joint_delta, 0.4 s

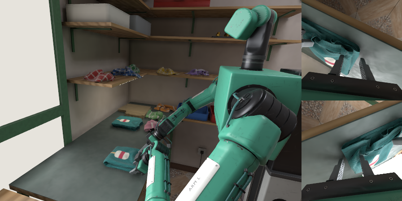R joints 40 44 -79 122 11 -63 90, 506 -99 826, 61 28 -74, -3 94 33, 42. L joints 34 35 -74 121 7 -72 91, 493 55 827, 62 -25 -74, -4 94 -34, 42. Torso joints 681. Base. Camera 244 720 1387, 25 -93 -28, -96 -28 5

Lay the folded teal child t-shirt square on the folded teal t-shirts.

R499498500496499502500500 L500497500495500502499500 B500500500
